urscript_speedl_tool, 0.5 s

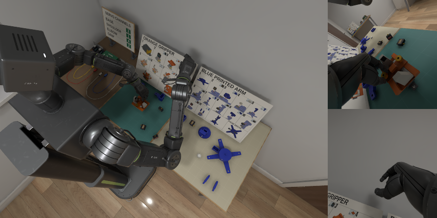R 72 657 581, -6 54 84, 48 -73 50, 11, tips 13 23 104, 13 56 105, 6 36 62, -9 33 56, -18 34 49. L -172 972 548, 1 100 0, -69 1 73, 0, tips 4 -31 105, 21 -48 106, 5 -37 62, -9 -35 56, -18 -34 50. Base. Camera 1049, -3 90 43, 100 4 0

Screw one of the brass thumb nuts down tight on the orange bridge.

speedl(in_tool([0.000, 0.000, 0.000, 0.00, 0.00, 0.00]), a=5) # right
rq_move(221) # right
set_thumb([0.000, 0.000, 0.000]) # right
set_index([0.000, 0.000, 0.000]) # right
set_middle([0.000, 0.000, 0.000]) # right
set_ring([0.000, 0.000, 0.000]) # right
set_little([0.000, 0.000, 0.000]) # right
speedl(in_tool([0.000, 0.000, 0.000, 0.00, 0.00, 0.00]), a=5) # left
rq_move(229) # left
set_thumb([-0.004, 0.032, 0.004]) # left
set_index([0.001, -0.032, 0.006]) # left
set_middle([0.000, 0.000, 0.000]) # left
set_ring([0.000, 0.000, 0.000]) # left
set_little([0.000, 0.000, 0.000]) # left
set_base([0.000, 0.000, 0.000])
